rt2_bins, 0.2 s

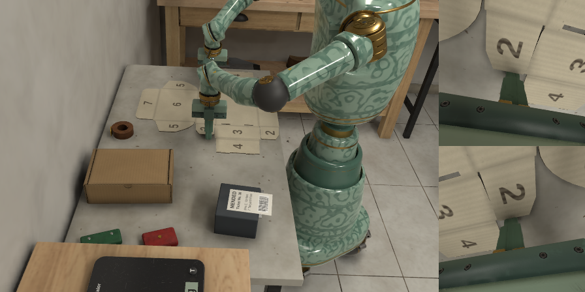R 488 -186 16, 1 -16 -99, 100 -1 1, 0. L 487 199 15, -1 17 -99, -100 0 1, 0. Base. Camera 475 1361 911, -2 -78 -63, -100 -1 5

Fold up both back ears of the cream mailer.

0 127 129 134 130 128 130 254 128 127 127 127 128 128 254 128 128 128
